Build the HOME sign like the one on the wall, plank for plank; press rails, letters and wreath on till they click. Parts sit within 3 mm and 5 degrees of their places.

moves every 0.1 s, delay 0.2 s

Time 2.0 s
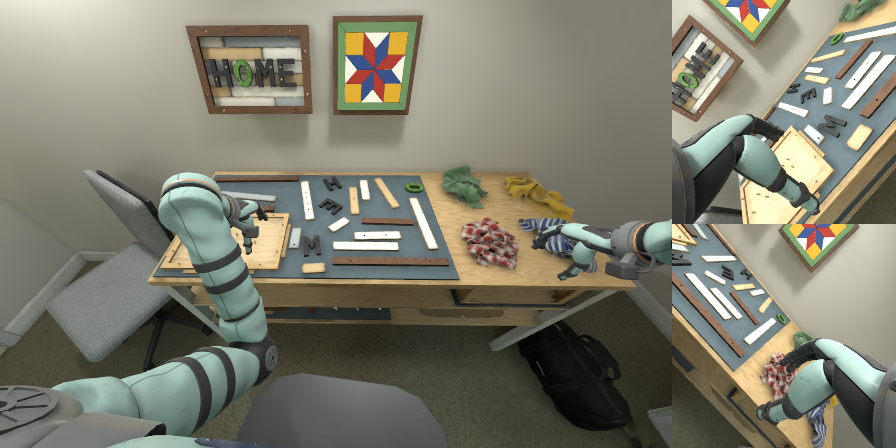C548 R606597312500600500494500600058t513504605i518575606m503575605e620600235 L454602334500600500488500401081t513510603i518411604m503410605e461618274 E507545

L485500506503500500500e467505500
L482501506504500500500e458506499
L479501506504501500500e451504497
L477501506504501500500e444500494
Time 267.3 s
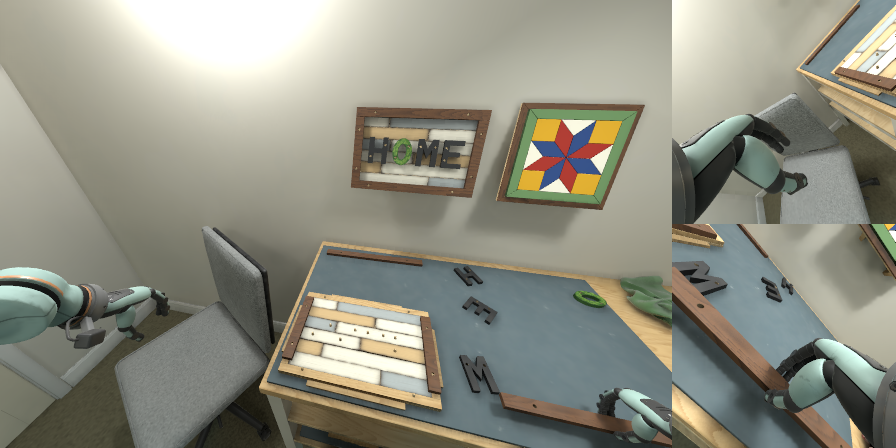C533 R631641291500600499520501598021t514522605i517555606m503556605e628582197 L409605319499600500483500402042t513488605i518434605m503434606e370535236 E500527

R444497510500500502500
R444497510
R443497509500499501500e490532528
R443497509500499501500e485535532
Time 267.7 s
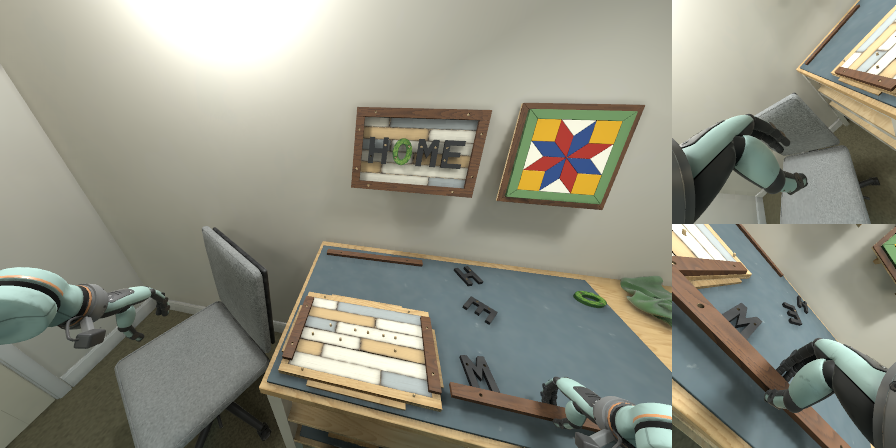C533 R606640296500600500520500598021t514522605i517555606m503556605e626592203 L409605319499600500483500402042t513488605i518434605m503434606e370535236 E500527

R444497509e480536536
R444497509
R443497509
R444497510500499501500
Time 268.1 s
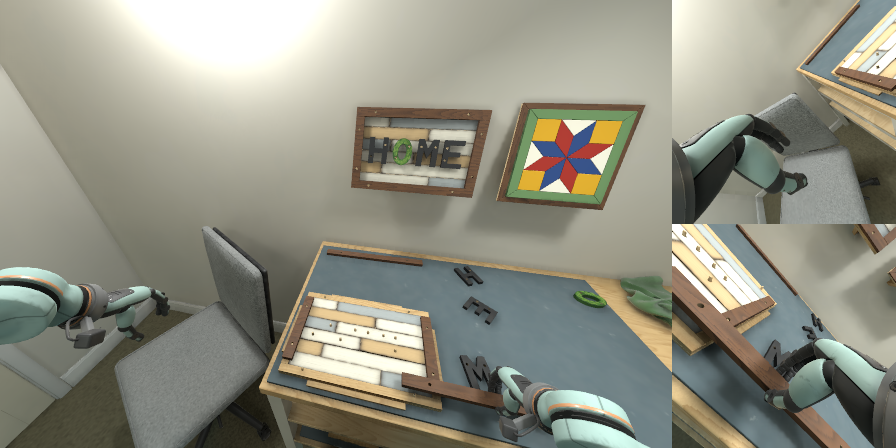C533 R580640301499600500520500598021t514522605i517555606m503556605e619607218 L409605319499600500483500402042t513488605i518434605m503434606e370534236 E500527

R444497509
R444497509
R444497509500500501500
R444497509e448515526
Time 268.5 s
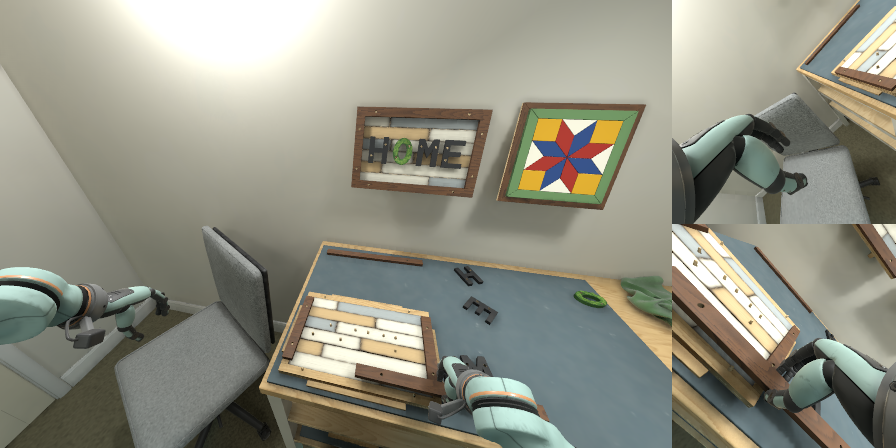C533 R555639305499600500519500598021t514522605i517555606m503556605e601623234 L409604319499600500483500402042t513488605i518434605m503434606e370534236 E500527

R445498509e452508525
R449500508500499501500e457504521
R455502507e464501517
R466504505e476499513
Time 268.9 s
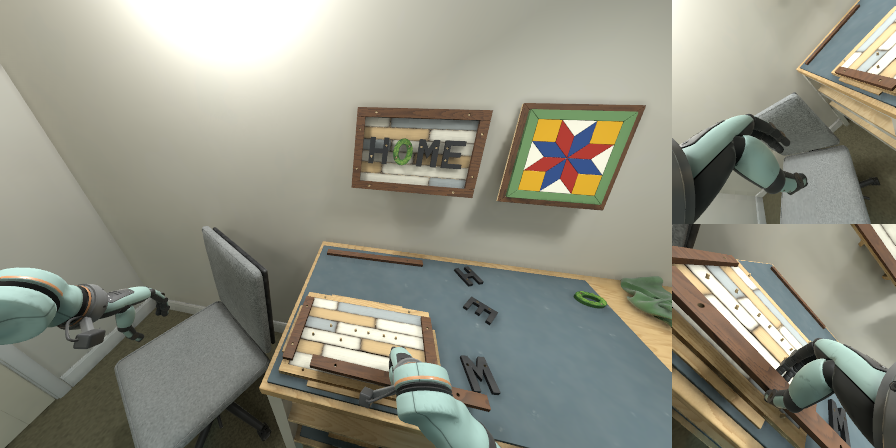C533 R529639310498600500519501598021t514522605i517555606m503556605e577631246 L409605319500600500483500402042t513488605i518434605m503434606e370534236 E500527

R478505503e488498509
R490503501
hold
R502499499
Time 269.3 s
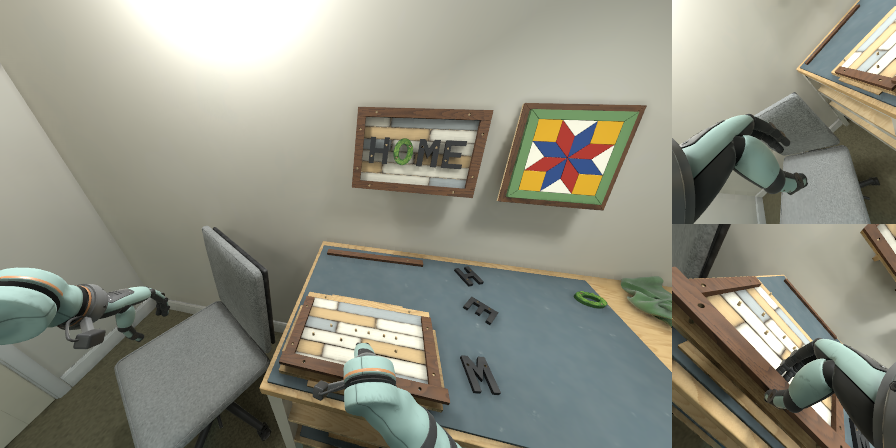C533 R513641312498600499519501598021t514522605i517555606m503556605e565631252 L409605319500600500483500402042t513488605i518434605m503434606e371534236 E500527

hold
hold
hold
hold
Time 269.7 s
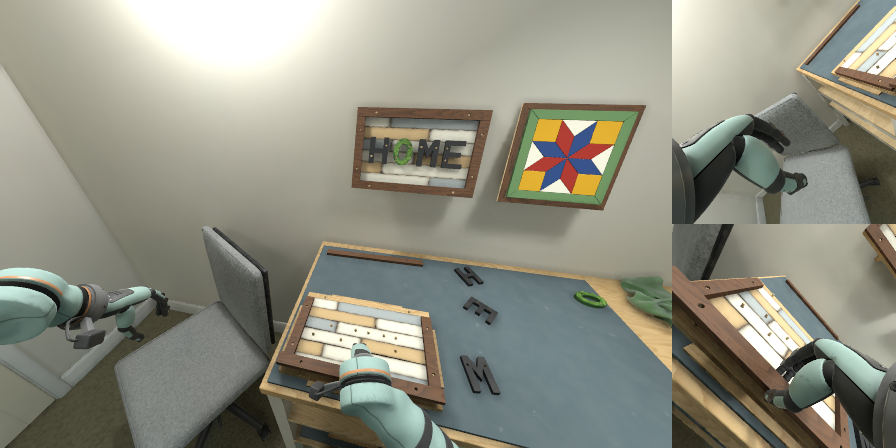C533 R512641312497600500519501598021t514522605i517555606m503556605e565631253 L409605319500600500483500402042t513488605i518434605m503434606e370534236 E500527

R502499499
hold
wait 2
R502501497501500500500
R502504496502500500500
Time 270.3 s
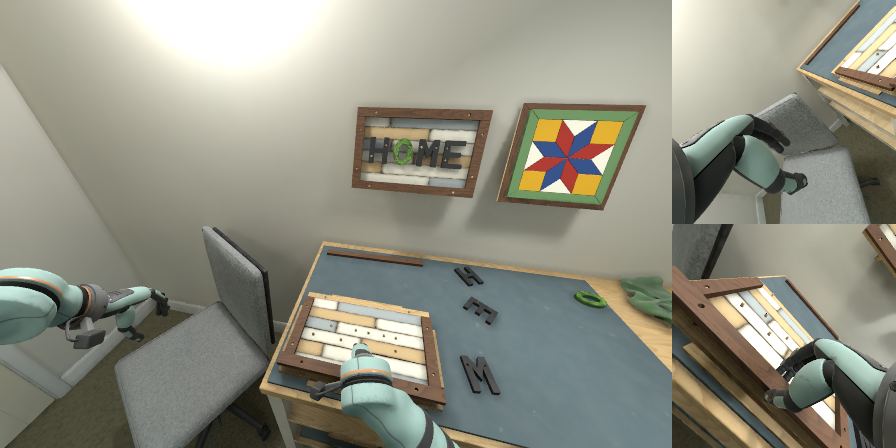C533 R513641312497600500519501598021t514522605i517555606m503556605e566631252 L409605319500600500483500402042t513488605i518434605m503434606e370534236 E500527

R501505497
R501504498
R501502499
R501500500
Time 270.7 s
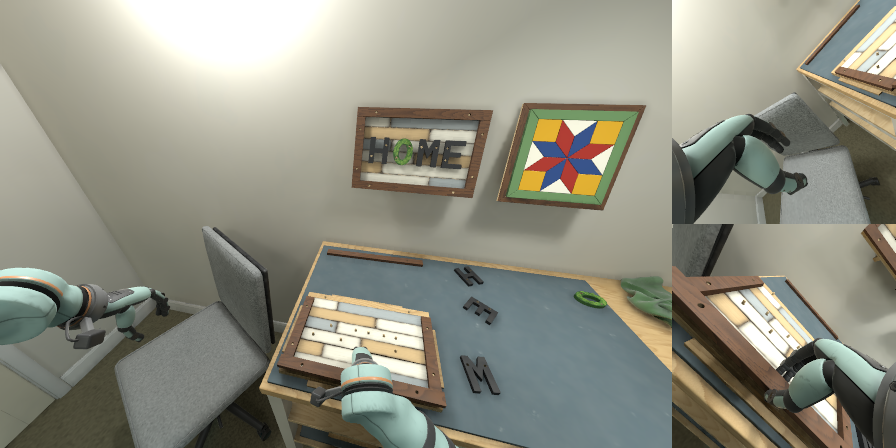C533 R513643312497600501518499598021t514522605i517555606m503556605e568631252 L409605319500600500483500402042t513488605i518434605m503434606e370534236 E500527

R501499500
R501499500
R501500500
R501501499
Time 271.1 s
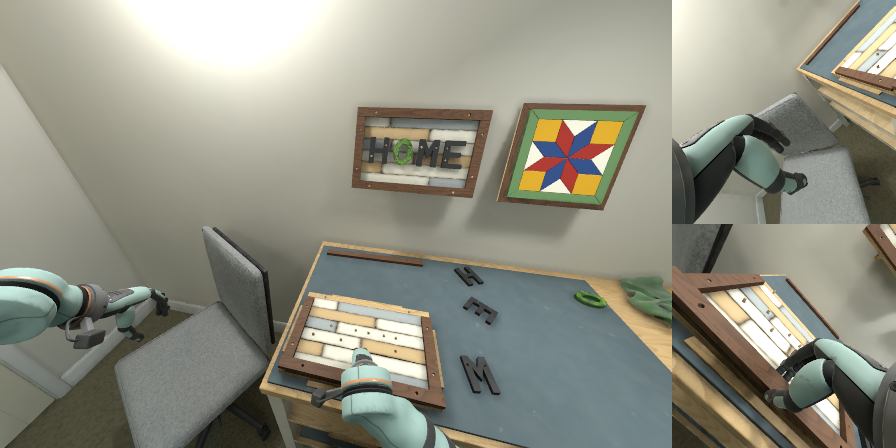C533 R513644312498600501519499598021t514522605i517555606m503556605e568631252 L409605319500600500483500402042t513488605i518434605m503434606e370534236 E500527

R501501499
R501502499
hold
hold
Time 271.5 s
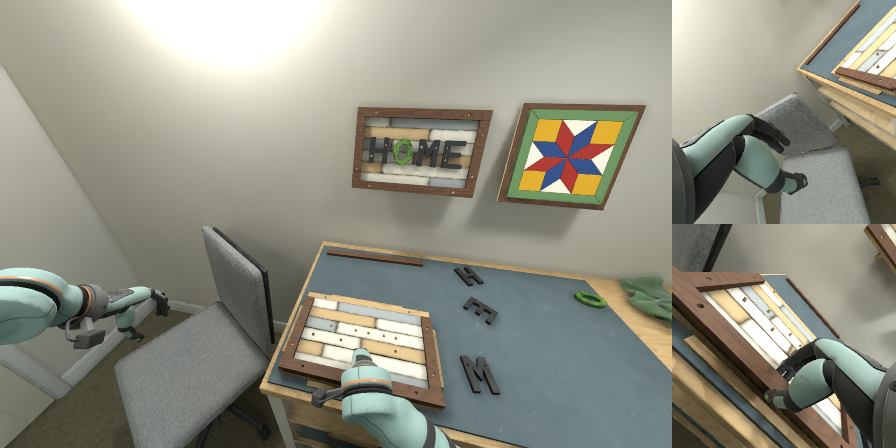C533 R513645312497600501519499598021t514522605i517555606m503556605e569631252 L409605319500600500483500402042t513488605i518434605m503434606e370534236 E500527

hold
R501500499t501518495i500488497
R501502499t503534485i499478491m500489496
R501503499t505544474i499469484m501484493
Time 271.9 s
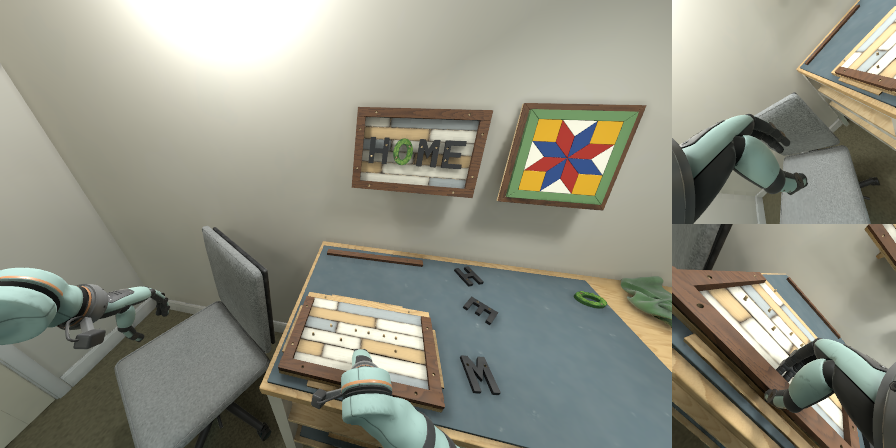C533 R513646312497600501518499598021t514522605i517556606m503556605e569630252 L409605319500600500483500402042t513488605i518434605m503434606e370534236 E500527

R501502499
R502503499t506543474
R502506499
R501508500
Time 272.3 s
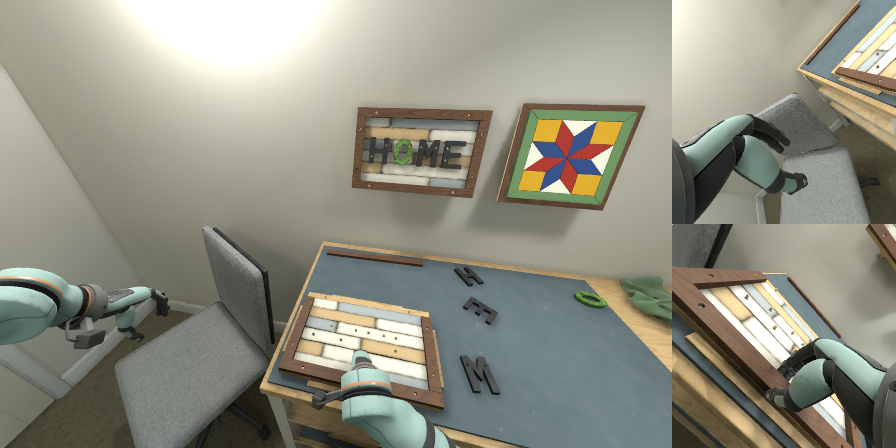C533 R513647312497600502518499598019t513524604i517555605m504555605e570630252 L409605319500600500483500402042t513488605i518434605m503434606e370534236 E500527

R501509500
R501510499
R501512499
hold
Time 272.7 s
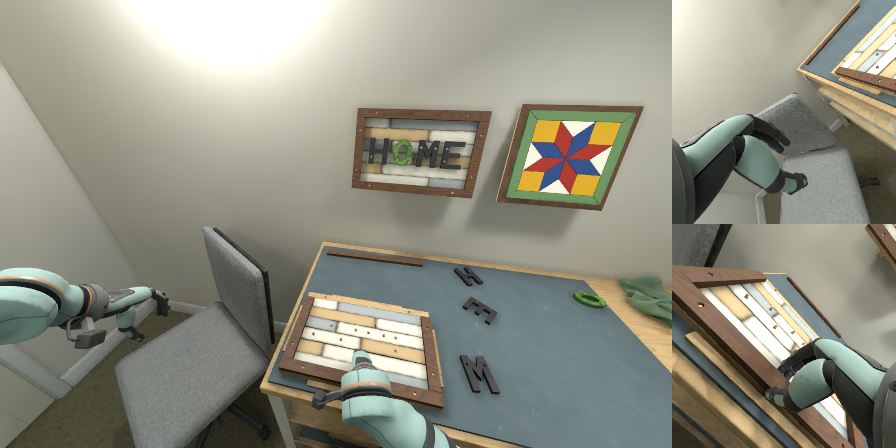C533 R513648313497600502519498598019t514524604i517555605m505555604e570630253 L409605319500600501483500402042t513488605i518434605m503434606e370535237 E500527

R501510499
R501506499e505499502
R501502499e503499502
R501499499
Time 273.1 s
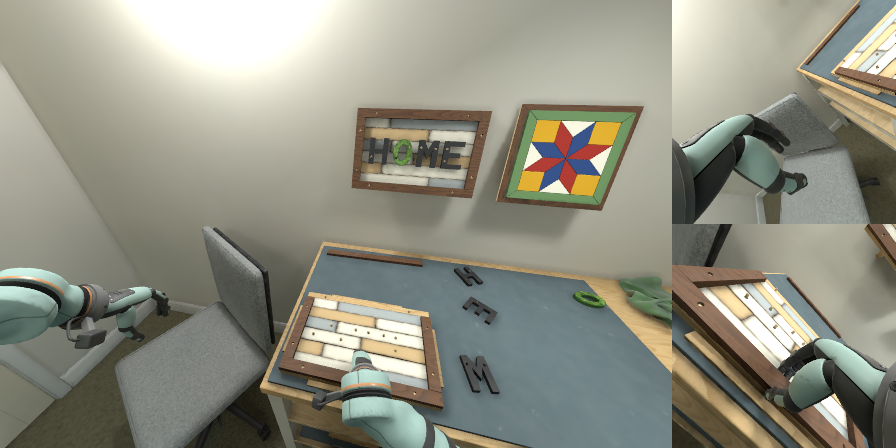C533 R513648313497600502519498598019t514523604i517555605m505555604e571630253 L409605319500600500483500402042t513488605i518434605m503434606e370535237 E500527

R501497499
R501496499
hold
hold
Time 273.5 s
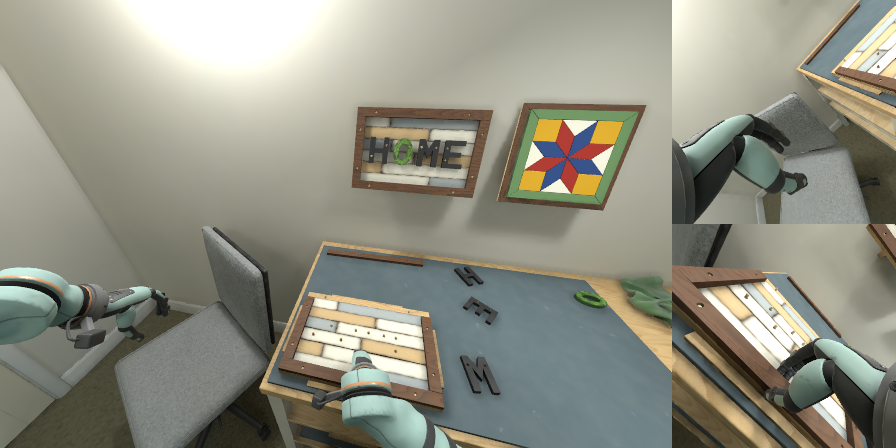C533 R513647312497600501519499598019t514523604i517554605m505555604e570630252 L409605319500600500483500402042t513488605i518434605m503434606e370534236 E500527

hold
R501498499t502525490i500484494m499492497
R501499499t500499500i500499500m500499500
Ri500501500m500501500
Rt500499500i499502500m501502500
Rt500499500i500502500m500502500
R501497498t500498500i500502500m500503500
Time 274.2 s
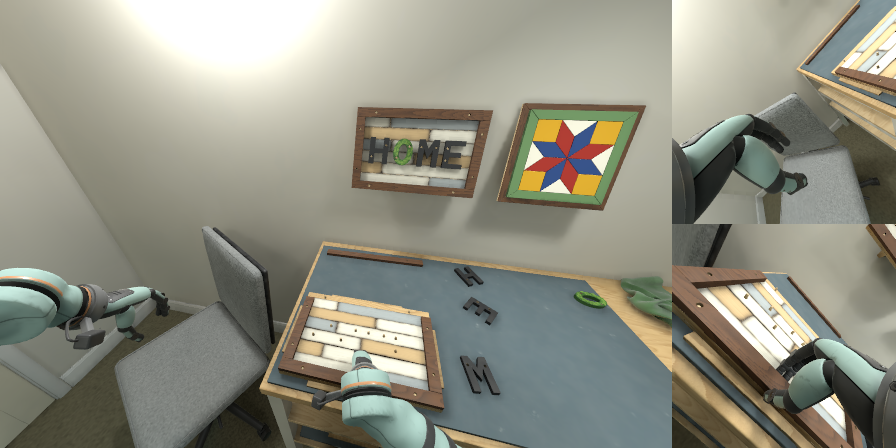C533 R513647312498600501519499598023t514520605i518556606m504556605e570630252 L409605319500600500483500402042t513488605i518434605m503434606e370534236 E500527

R501489499t499493499i500506499m500507500
R501481499500500499500t499495499m499506500
R501479499t499498500i500503500m499504500
R501482499499500498500m499500500
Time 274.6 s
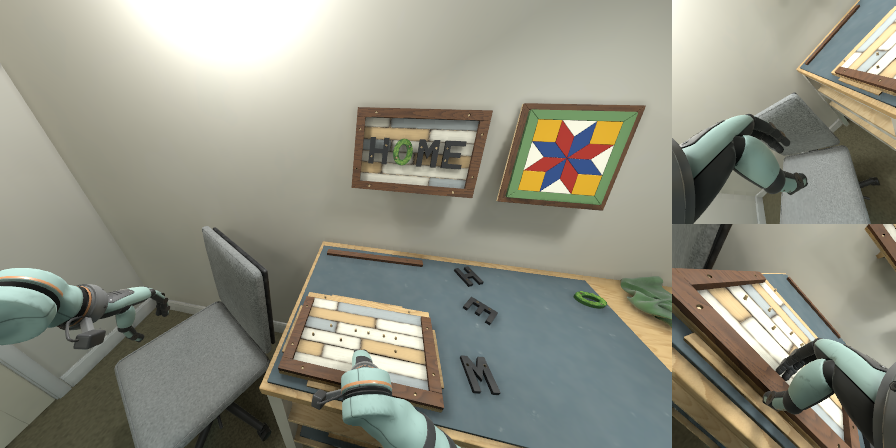C533 R513645312497600501519499598029t514518605i518559605m505560605e569630252 L409605319500600500483500402042t513488605i518434605m503434606e370534236 E500527

R500489499
Rt500501500
hold
hold
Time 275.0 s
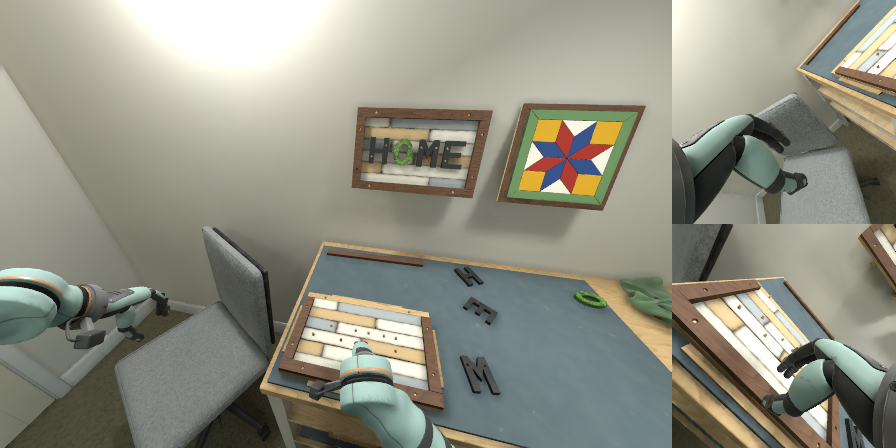C533 R513638312500600500518500598035t513516604i517562605m504563605e563631252 L409605319500600500483500402042t513488605i518434605m503434606e370534236 E500527

B501499504
B505495515
B510490531
B514485545
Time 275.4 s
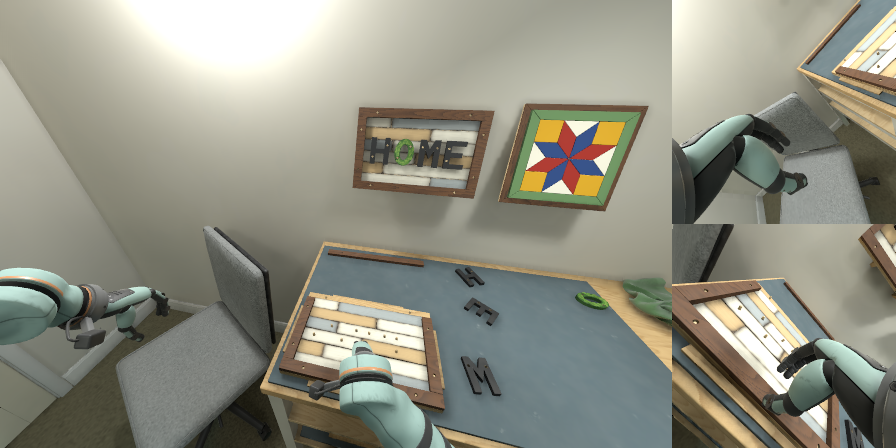C533 R513638312500600500518500598034t513516604i517562605m504563605e563631251 L409605319500600500483500402042t513488605i518434605m503434606e370535237 E500527

B518482556
B521480564
B522479568
B522479566
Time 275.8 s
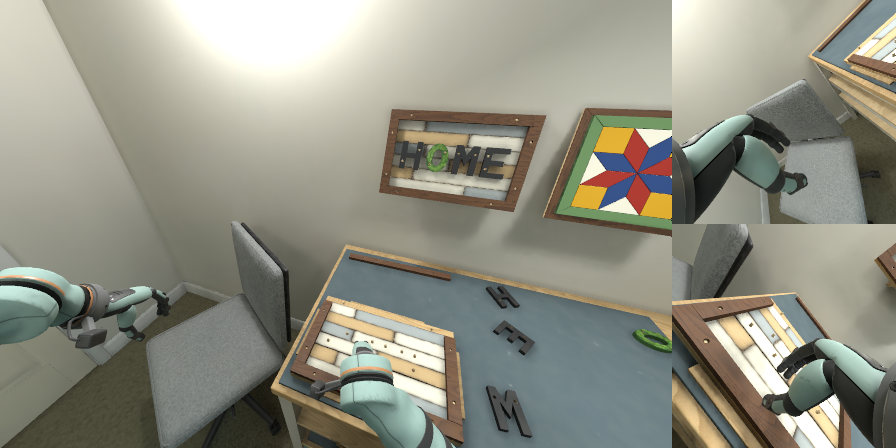C533 R513638312500600500518500598034t513516604i517562605m504563605e563631249 L409605319500600500483500402042t513488605i518434605m503434606e370535239 E500527

B520481560
B516484551
B512488538
B507493523
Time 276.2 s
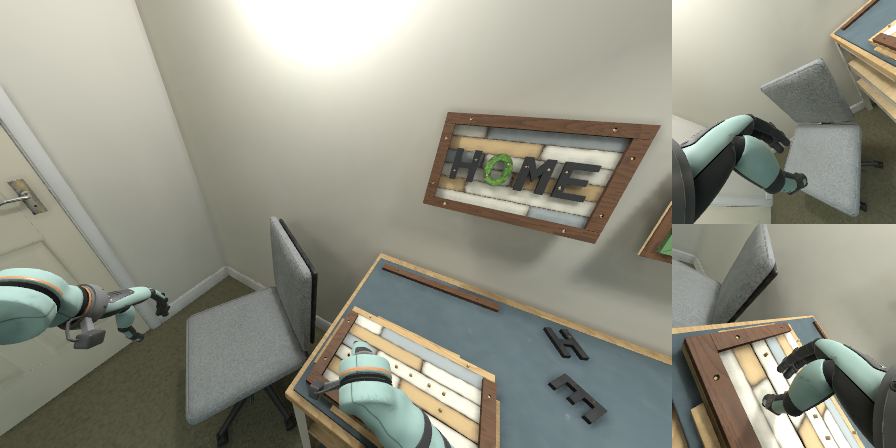C533 R513638312500600500518500598034t513516604i517562605m504563605e562631249 L409605319500600500483500402042t513488605i518434605m503434606e369534237 E500527

hold
hold
hold
hold
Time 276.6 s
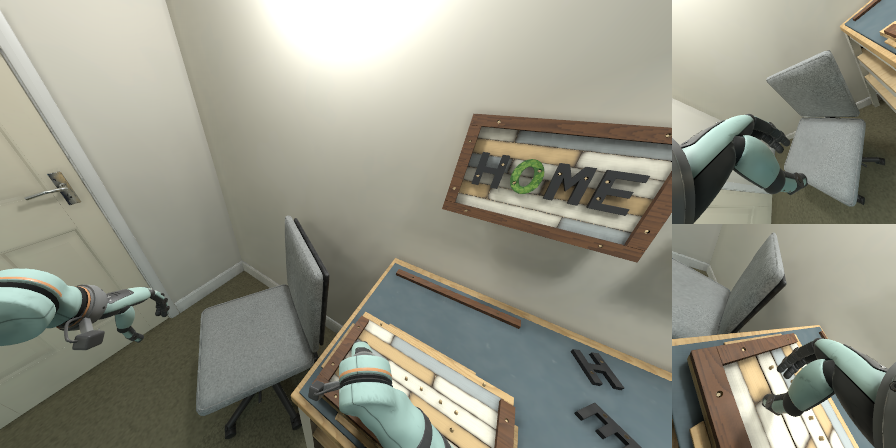C533 R513638312500600500518500598034t513516604i517562605m504563605e562631251 L409605319500600500483500402042t513488605i518434605m503434606e370534235 E500527

hold
hold
hold
hold
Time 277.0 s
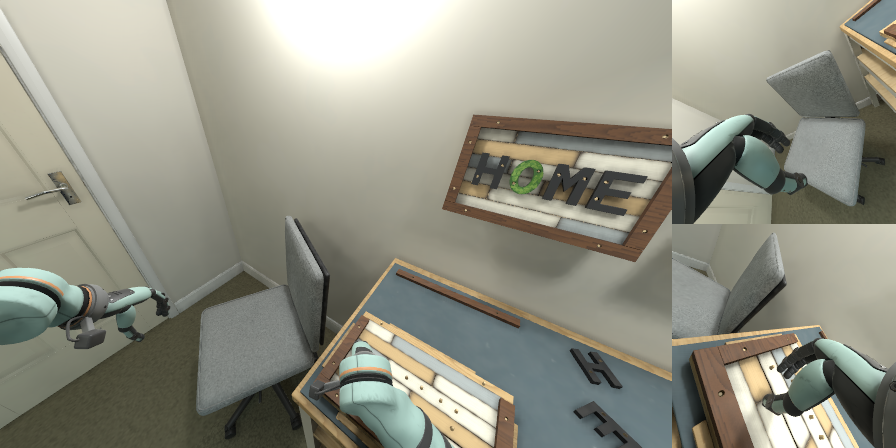C533 R513638312500600500518500598034t513516604i517562605m504563605e563631252 L409605319500600500483500402042t513488605i518434605m503434606e370534236 E500527

R511498507500502500500t500499500i500502500m500501500
R524499517500504500500t500493500i500507500m500507500
R536499527500505500500t500492500i500508500m500508500e526492515
R545499534500506500500e534488521
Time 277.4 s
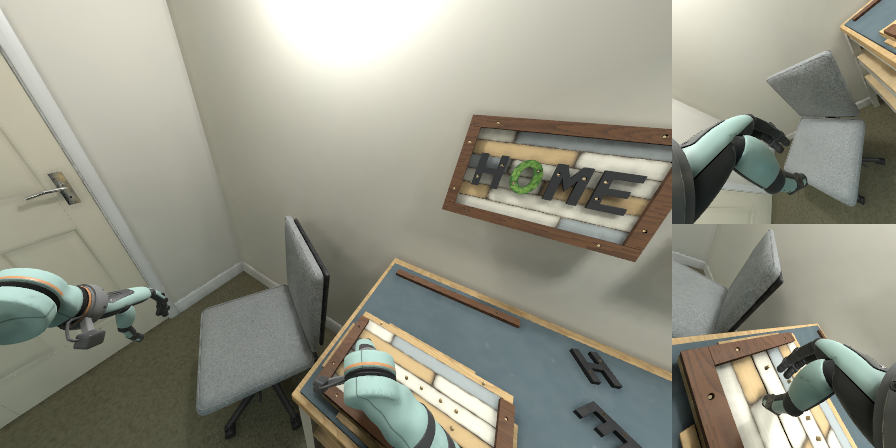C533 R517638315500600500521500598035t513516604i518563605m504563605e564631252 L409605319500600500483500402042t513488605i518434605m503434606e371534236 E500527

R548499537500507500500e533487519
R549498537501508500500e529486517
R549497537501508500500e528484516
R549498537501507500500e526483516
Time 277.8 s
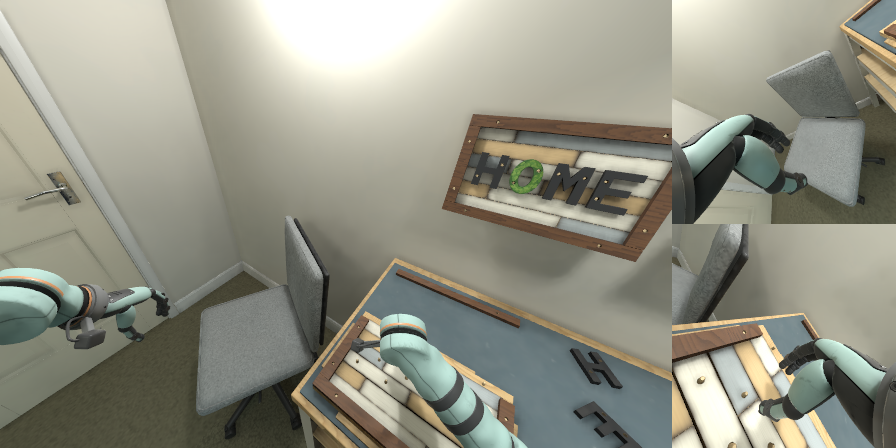C533 R536638330500600499530501595049t513509604i518570605m504570605e576626259 L409605319500600500483500402042t513488605i518434605m503434606e370534236 E500527

R549498537501507500500e523482516
R549498537500508500500e520480516
R549499537500508500500e517479517
R549499537501507500500e514479518
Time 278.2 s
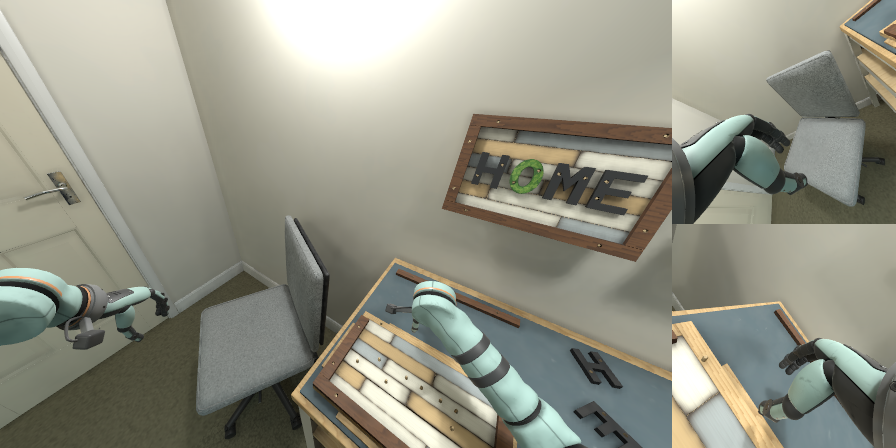C533 R557638347499600500541501591050t513508604i518570605m504571605e588619266 L409605319500600500483500402042t513488605i518434605m503434606e370534236 E500527

R549499537501507499500e511478519
R548499537501508499500e507476521
R545503534501507499500
R540508530501505499500
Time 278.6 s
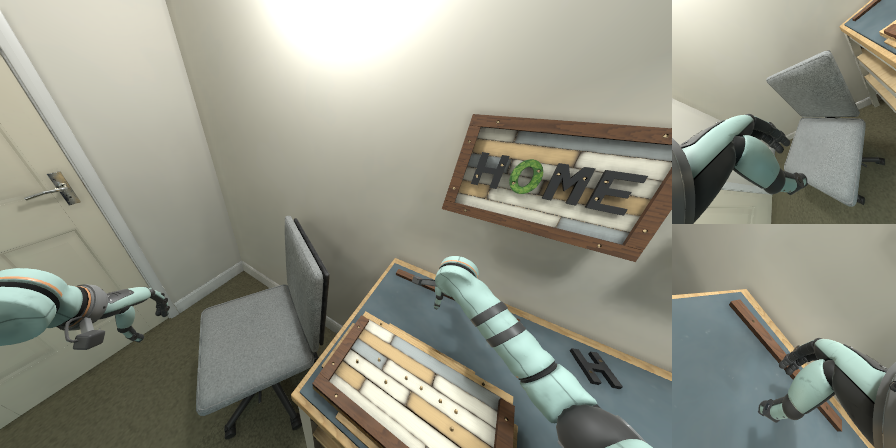C533 R579638364500600499551501586050t513508604i518570605m504571605e594609275 L409605319500600500483500402042t513488605i518434605m503434606e370534236 E500527

R529512522
R519512513
R509507506
R502502500501500500500
